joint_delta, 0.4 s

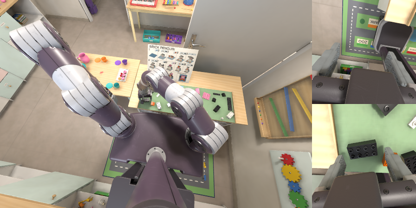R joints -50 66 21 68 0 26 36, 351 161 57, -1 0 -100, 25 -97 0, 81. L joints 49 18 32 123 -1 7 -49, 232 390 207, 0 0 -100, -1 -100 0, 94. Torso joints 841. Base. Camera -3 12 894, 36 6 -93, 16 -99 0

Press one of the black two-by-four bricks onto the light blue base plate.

R498552493457500497504500 B500500500
